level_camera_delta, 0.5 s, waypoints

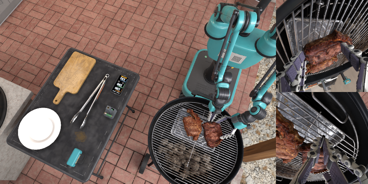R 475 1342 386, 0 96 -28, 100 0 1, 7. L 521 1333 308, -57 80 -19, 1 -22 -98, 98. Camera 2059, 0 92 39, 100 0 0

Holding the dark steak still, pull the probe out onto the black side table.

R500501505502498500493 L500501494498499500497
